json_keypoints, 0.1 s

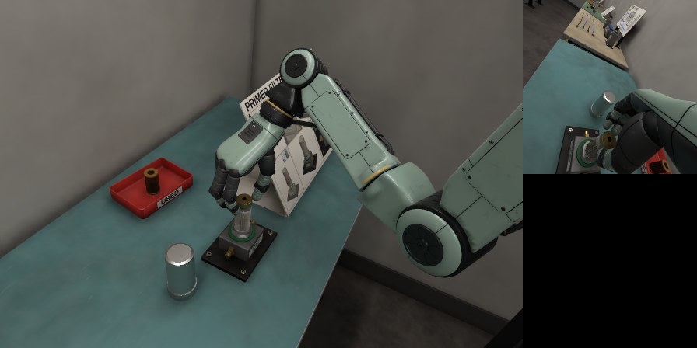R 448 -171 149, 0 0 -100, 65 76 -1, 36, tips 20 29 149, 31 84 150, 8 84 150, -13 48 80. Camera 326 337 636, 14 -77 -63, -96 -25 9
{"arm": {"points": [448.0, -170.5, 269.2, 429.3, -192.2, 149.4, 465.7, -149.7, 149.1], "thumb": [19.8, 28.6, 148.5], "index": [30.8, 83.7, 149.8], "middle": [8.1, 83.6, 149.8], "ring": [-13.5, 48.5, 79.5]}}

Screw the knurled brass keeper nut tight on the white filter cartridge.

{"arm": {"points": [448.7, -171.7, 268.6, 431.5, -190.4, 148.7, 464.2, -152.8, 148.5], "thumb": [19.8, 32.1, 148.5], "index": [30.9, 80.2, 149.8], "middle": [8.1, 79.6, 149.8], "ring": [-13.5, 48.4, 79.6]}}
